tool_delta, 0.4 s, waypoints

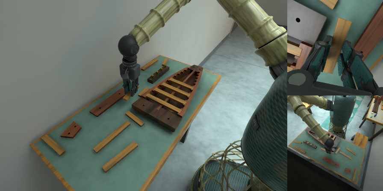R -63 505 604, -1 100 0, -88 -1 47, 23. Base. Camera 587, 0 67 74, 100 0 0

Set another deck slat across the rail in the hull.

R422440481501500453478 B500500501
